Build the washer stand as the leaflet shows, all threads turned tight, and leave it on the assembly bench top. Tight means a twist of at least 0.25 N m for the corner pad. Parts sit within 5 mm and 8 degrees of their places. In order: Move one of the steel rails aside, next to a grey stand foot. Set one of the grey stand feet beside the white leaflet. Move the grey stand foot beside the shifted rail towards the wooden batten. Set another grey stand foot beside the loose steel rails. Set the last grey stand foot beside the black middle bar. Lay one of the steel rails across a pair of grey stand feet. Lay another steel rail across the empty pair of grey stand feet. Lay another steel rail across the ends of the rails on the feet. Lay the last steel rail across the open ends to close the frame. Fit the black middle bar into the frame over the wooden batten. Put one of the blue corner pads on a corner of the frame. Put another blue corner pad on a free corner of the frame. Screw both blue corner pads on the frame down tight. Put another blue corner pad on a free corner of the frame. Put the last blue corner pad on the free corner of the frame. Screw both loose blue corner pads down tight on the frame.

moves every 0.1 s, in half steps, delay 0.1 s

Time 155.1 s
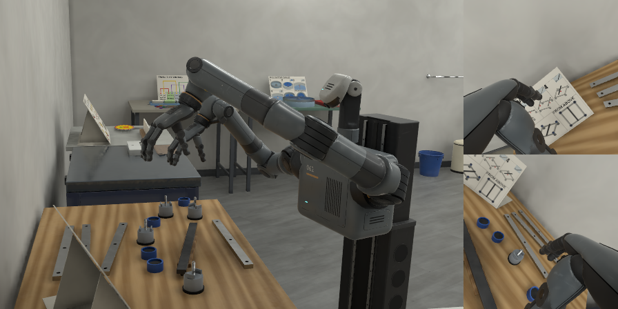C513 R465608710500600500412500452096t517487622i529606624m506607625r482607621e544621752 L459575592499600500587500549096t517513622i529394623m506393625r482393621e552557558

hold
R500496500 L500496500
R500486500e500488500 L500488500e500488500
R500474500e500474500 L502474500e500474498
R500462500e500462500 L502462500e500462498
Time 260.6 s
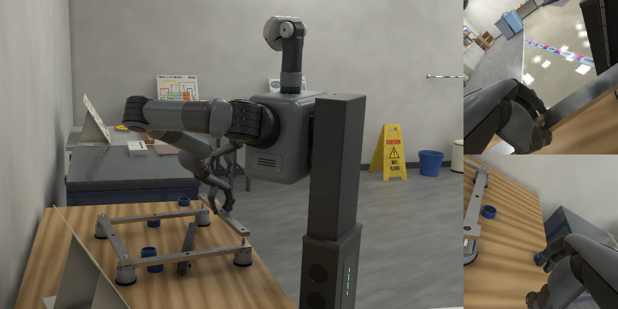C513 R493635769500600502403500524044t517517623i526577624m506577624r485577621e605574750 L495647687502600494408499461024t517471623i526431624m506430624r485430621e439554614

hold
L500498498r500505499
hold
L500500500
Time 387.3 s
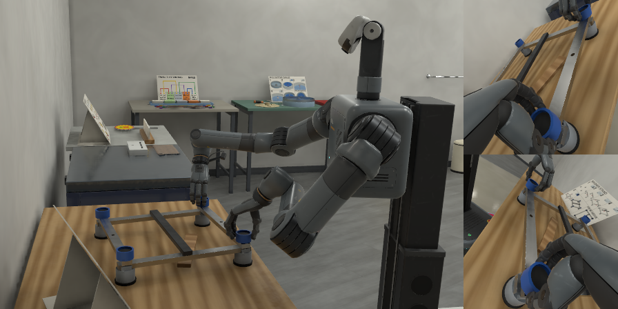C513 R478652732500600501494501400045t516517623i526578625m506578624r485575621e552590715 L514652642499600499595500467045t517484624i526422625m506422624r485426621e542613544

R501506496500554500500t502518497i499488499m500493499 L498506500500560498500t502480496i499513498m500508499r500502499
R500506498498574500500t503515498i499490499m500494499r500497500 L498508500500590498500t502484497i499511498m500507499e456442438
R500506500498588500500t503513498i499492499m500496499 L498508500500608498500t502486498i499510499m500506499r500502500e441416440
R500506500500600500500t503511499i499493499m500497500e606548504 L498506500500614498500t502488498i499508499m500505499e432398460
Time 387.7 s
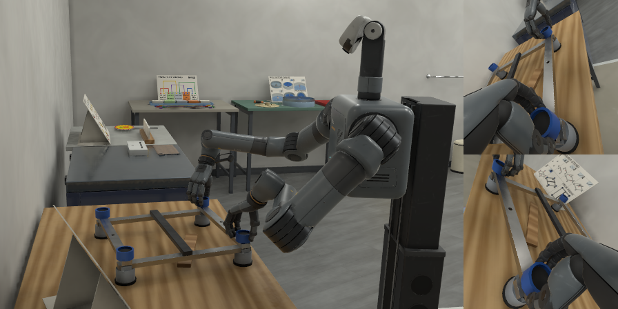C513 R478652732500600501453501412045t516516623i526577625m506578624r485572621e563596719 L514653642499600499567500426044t517484623i526423624m506423624r485428621e536606536

R500506500500602502500t502510499i500494499 L500506500500608498500t501489499
R500506500500594502500t502510499m500498500 L500506500502594499500m500504500
R500506500500584502500t502509499i500495499 L498504500502582499500t501490499i499507499
R500506500500580500500 L496502499500576498500t501491499i500506499e458418545
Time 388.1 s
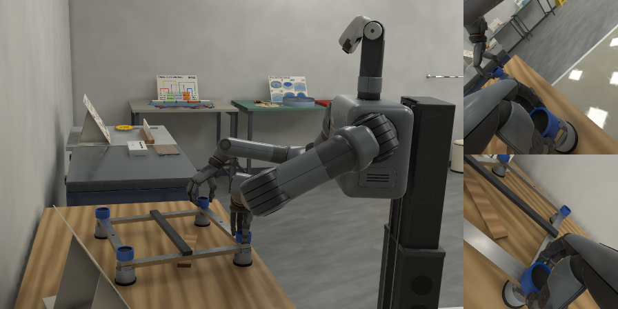C513 R478652732500600501407501463046t516515623i526578624m506578625r485572621e583604718 L514653643499600500499500400043t517483623i526424624m506423624r485429621e522584532

R500506500500580500500e527544459 L496502499498574500500t501492499i500505499m500503499
R500506500500584500500t502511499i499493500 L498502501500578500500t500494500i500504500
R500506500500596500500t502512499 L498502501500590500500
R500506500500606500500m500497499 L500502502500602498500m500502500
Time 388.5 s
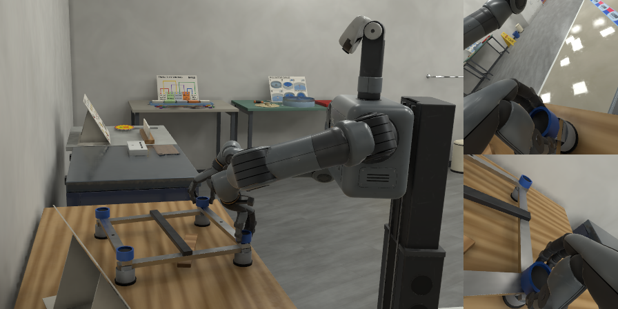C513 R478653732501600501403501523046t517516623i526578625m506578625r485572621e589613711 L514653643499600500445499417044t518484623i526423624m506423624r485429621e516573542

R500508500500612500500 L500502502499612498500
R500508500500616498500t501511499 L500502502498616500500e509506613
R500508500500618498500t501510499 L501504502498618500500t499495499
R500508500502616499500t501507499i500495499m500498500 L502504500498614500500t499497500i500502500m500501500
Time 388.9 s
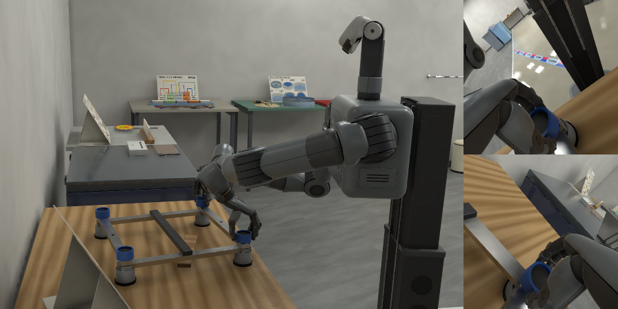C513 R478653731501600500460501592045t516516624i526578625m506578624r485572621e575623692 L514653643499600501400499494044t518484624i526423625m506423625r485429621e518577568

R500506500502604499500t501503500i500499500m500499500 L502502500498594500500t500499500i500501500e524492586
R500506500500580498500t501500500i500501500m500501500r500501500 L501502502498564501500t501500500i500499500m500499500r500499500
R502504500500518498500t501499500i500502500m500502500r500502500 L501502502498514501500t501500500i500498500m500498500r500498500
R502502500502456499500t501498500i500503500m500503500r500503500e542508523 L502502500498464501500t499501500i500497500m500497500r500497500
